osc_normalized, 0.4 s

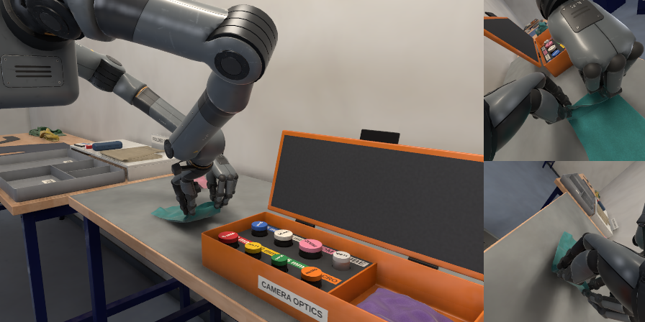R 399 -83 58, 14 -1 -99, 5 100 0, 0, tips 15 37 124, 24 51 125, 6 50 125, -14 43 56. L 492 -91 56, -10 0 -99, 6 100 -1, 0, tips 17 -36 124, 24 -52 125, 6 -48 125, -14 -42 56. Camera -159 -885 397, 67 71 -21, 73 -68 0

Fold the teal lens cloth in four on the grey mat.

[-0.015, -0.100, -0.002, 0.000, 0.000, 0.000, 1.00, 0.000, 0.000, 0.000, 0.000, 0.000, 0.000, 0.000, 0.000, 0.000, 0.000, 0.000, 0.000, -0.016, -0.096, -0.001, 0.000, 0.000, 0.000, 1.00, 0.000, 0.000, 0.000, 0.000, 0.000, 0.000, 0.000, 0.000, 0.000, 0.000, 0.000, 0.000]
